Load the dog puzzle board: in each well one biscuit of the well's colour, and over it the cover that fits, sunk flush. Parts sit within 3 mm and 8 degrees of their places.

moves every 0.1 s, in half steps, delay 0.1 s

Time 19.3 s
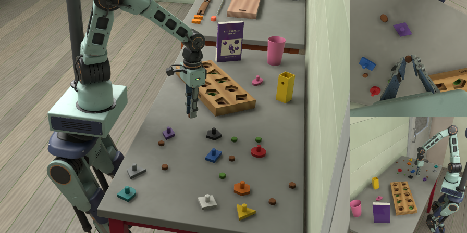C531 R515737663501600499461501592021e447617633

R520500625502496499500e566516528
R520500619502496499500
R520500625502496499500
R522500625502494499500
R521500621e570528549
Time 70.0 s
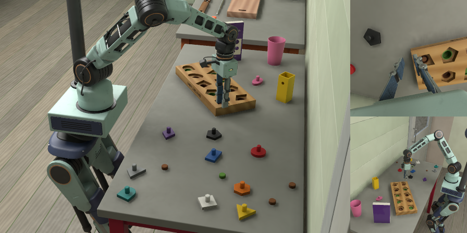C531 R544740680501600501458500591036e478632636

R490500374e459498449
R490502374e460502451
R492502374e460504453
R493502375e465508456
R491502376e467510457
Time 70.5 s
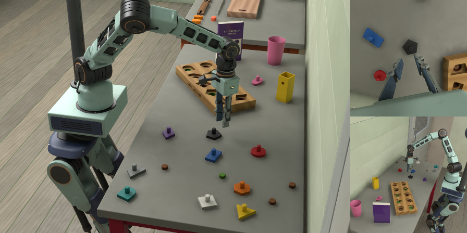C531 R542740645500600501458499591038e467632621

R491500376e470514458
R492500374e472518458
R492502372e476522459
R491502378e479526462
R491504386
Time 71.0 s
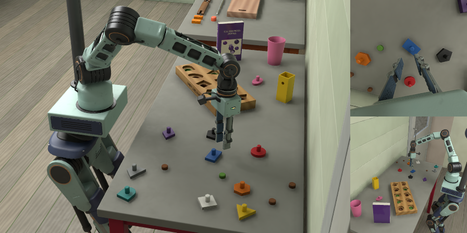C531 R539740610500600501458499591038e458636609

R493506400
R495510431
R497514459
R499510482
R501504496
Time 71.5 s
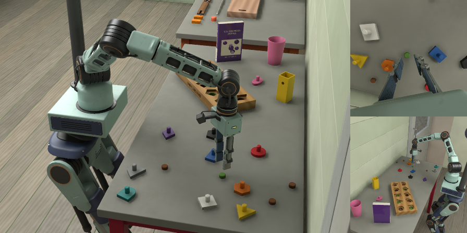C531 R537743587500600501458499591038e456643601

hold
R501500502
R500502500
R500512500
R501526502499500498500
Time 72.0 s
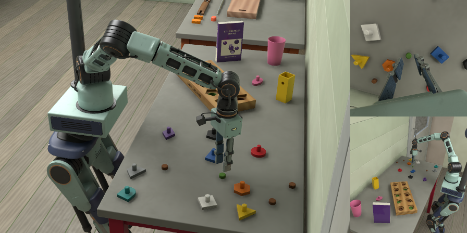C531 R537743586500600500458500591038e456643601

R502534501
R501534502
R501528502e504514491
R500518500
R500510500
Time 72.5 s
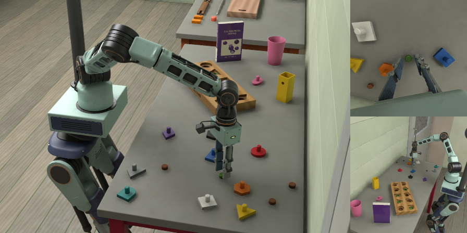C531 R537752587500600500458500591038e458646600

R500504500
hold
R499500498500500500482
hold
R500500500
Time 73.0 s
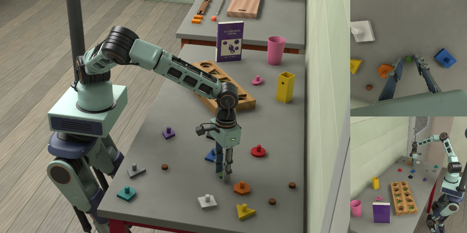C531 R537753587500600500458500591035e458647599

hold
hold
hold
R500482500
R501462504
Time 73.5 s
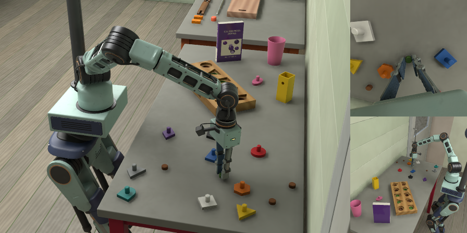C531 R537753587500600500458500591021e458647599

R501438518
R499428542
R499446579e491458534
R499476608e500464537
R500494622e509466541
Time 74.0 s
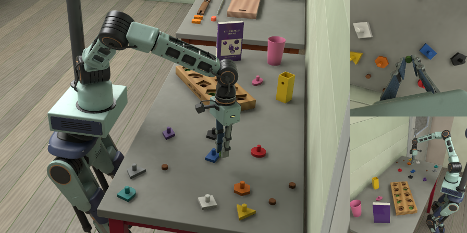C531 R537738600501600500458501591021e455638606

R500500627e516470541
R499500625e519476540
R500500627e522480542
R499500625e524484543
R500502627e529486544
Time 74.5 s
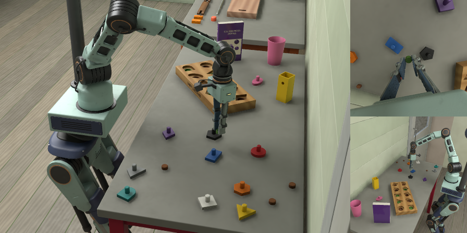C531 R538738634501600499458501591021e459630617

R499500625e533490543
R499500625e535494544
R499500625e537498546
R500500629e540502549
R501500624e541504551
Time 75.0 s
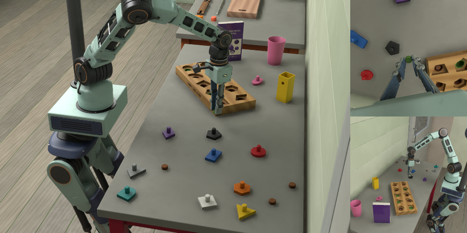C531 R538738669500600499458501591021e468627630

R500500627e544508554
R499500625e544512554
R500500622e545516558
R501502616e543518559
R501504601e538520554
